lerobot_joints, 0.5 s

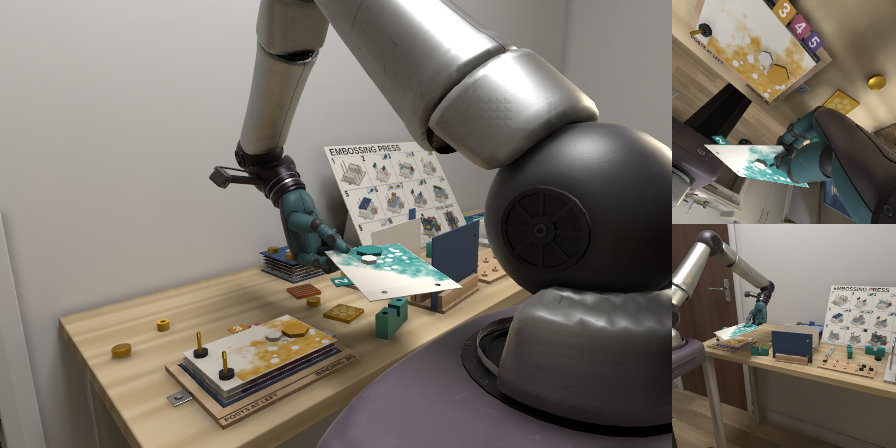R joints 3 48 -14 79 -4 97 -20, 394 -111 133, -99 -7 -11, 11 2 -99, 0, tips 15 42 124, 22 53 125, 6 53 125, -10 43 56, -22 42 51. Torso joints 627. Base. Camera -23 296 298, 71 -67 -21, -69 -72 -3
{"j1.pos": 3.4, "j2.pos": 48.1, "j3.pos": -13.9, "j4.pos": 79.4, "j5.pos": -4.5, "j6.pos": 97.5, "j7.pos": -20.0, "grip.pos": 0, "thumb_x.pos": 14.8, "thumb_y.pos": 42.3, "thumb_z.pos": 123.6, "index_x.pos": 22.4, "index_y.pos": 53.5, "index_z.pos": 124.9, "middle_x.pos": 5.5, "middle_y.pos": 53.0, "middle_z.pos": 125.1, "ring_x.pos": -10.3, "ring_y.pos": 42.9, "ring_z.pos": 56.0, "little_x.pos": -22.0, "little_y.pos": 41.7, "little_z.pos": 50.7, "t1.pos": 627.0, "forward.pos": 0.0, "left.pos": 0.0, "turn_left.pos": 0.0}

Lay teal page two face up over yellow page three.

{"j1.pos": 9.3, "j2.pos": 49.4, "j3.pos": -15.3, "j4.pos": 77.2, "j5.pos": 10.4, "j6.pos": 97.9, "j7.pos": -7.6, "grip.pos": 0, "thumb_x.pos": 18.0, "thumb_y.pos": 62.7, "thumb_z.pos": 114.2, "index_x.pos": 20.6, "index_y.pos": 42.4, "index_z.pos": 120.0, "middle_x.pos": 5.2, "middle_y.pos": 44.0, "middle_z.pos": 120.8, "ring_x.pos": -10.6, "ring_y.pos": 42.4, "ring_z.pos": 55.8, "little_x.pos": -21.3, "little_y.pos": 40.8, "little_z.pos": 51.1, "t1.pos": 627.0, "forward.pos": -0.1, "left.pos": -0.2, "turn_left.pos": 0.0}
